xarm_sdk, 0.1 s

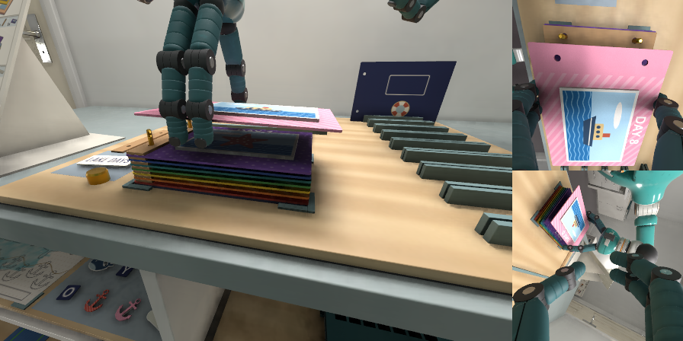R 534 -78 1004, -60 74 -31, -45 2 89, 28, tips 0 -23 145, 12 22 147, -12 22 146. L 403 113 857, 0 0 -100, 100 0 0, 124, tips 0 73 146, 12 -68 147, -12 -67 147. Base. Head 13 25. Camera 180 21 898, 88 21 -42, 23 -97 0
right.set_servo_cartesian([533.6, -77.8, 1004.4, 109.4, 18.6, -134.6])
right.set_gripper_position(189)
right.move_thumb(0.0, -23.1, 145.4)
right.move_index(11.5, 22.3, 146.5)
right.move_middle(-11.5, 21.8, 146.5)
left.set_servo_cartesian([402.8, 113.4, 857.1, -179.8, 0.2, 89.8])
left.set_gripper_position(835)
left.move_thumb(0.0, 73.4, 146.2)
left.move_index(11.5, -67.8, 147.2)
left.move_middle(-11.5, -67.4, 146.9)
base.move(0.0, 0.0, 0.0)
head.move(13.3, 24.9)

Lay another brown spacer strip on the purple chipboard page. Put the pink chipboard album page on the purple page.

right.set_servo_cartesian([533.4, -77.7, 1004.3, 109.4, 18.6, -134.6])
right.set_gripper_position(191)
right.move_thumb(0.0, -23.9, 145.3)
right.move_index(11.5, 22.5, 146.5)
right.move_middle(-11.5, 21.8, 146.4)
left.set_servo_cartesian([402.1, 123.3, 852.9, -180.7, 1.4, 89.8])
left.set_gripper_position(735)
left.move_thumb(0.0, 62.8, 150.2)
left.move_index(11.5, -60.4, 149.3)
left.move_middle(-11.5, -57.7, 149.5)
base.move(-0.1, -0.1, 0.0)
